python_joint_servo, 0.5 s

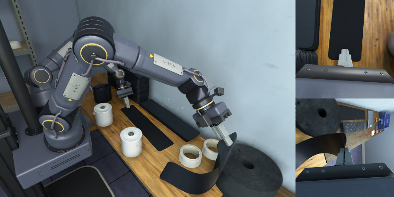R joints 40 22 11 88 -78 53 11, 438 -639 272, 9 -71 -69, -5 -70 71, 2. L joints 12 61 18 91 -15 33 -84, 500 58 17, -4 -47 -88, -100 8 0, 0. Torso joints 502. Camera -8 -796 669, 53 67 -51, 78 -62 1
right.servo_j([0.691, 0.378, 0.194, 1.531, -1.364, 0.919, 0.200])
right.gripper.move(0.002)
left.servo_j([0.205, 1.060, 0.315, 1.585, -0.257, 0.575, -1.465])
left.gripper.move(0.000)
torso.move(0.502)

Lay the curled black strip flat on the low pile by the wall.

right.servo_j([0.403, 0.277, 0.217, 1.714, -1.588, 1.281, 0.435])
right.gripper.move(0.000)
left.servo_j([0.205, 1.069, 0.311, 1.583, -0.259, 0.569, -1.466])
